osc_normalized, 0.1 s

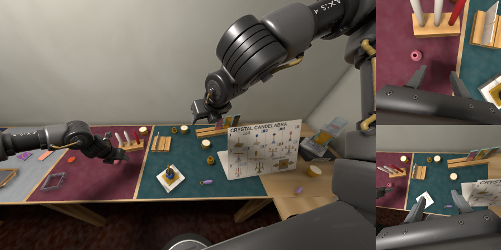R 467 -164 1215, 48 3 -88, 7 -100 0, 64. L 582 236 929, 31 -10 -94, -31 -95 0, 59. Base. Camera 131 -20 1520, 71 -18 -68, -25 -97 0

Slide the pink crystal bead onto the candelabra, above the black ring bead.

[0.000, 0.000, 0.000, 0.000, 0.000, 0.000, -0.17, 0.067, 0.112, -0.048, 0.004, -0.006, 0.023, -0.07, 0.000, 0.000, 0.000]
